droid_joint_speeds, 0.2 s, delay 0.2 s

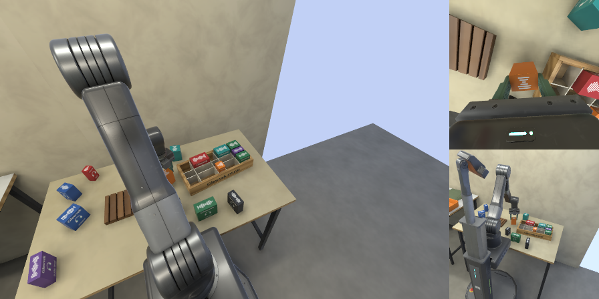R joints -6 45 100 0 35 -20, 499 -20 98, 0 0 -100, 44 -90 0, 54. Torso joints 524. Base. Camera -94 -36 769, 64 -32 -70, -44 -90 0

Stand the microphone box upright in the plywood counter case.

[0.41, -0.22, -0.24, 0.00, 0.45, -1.21, 0.53, -0.001, 0.000, 0.000, 0.00]
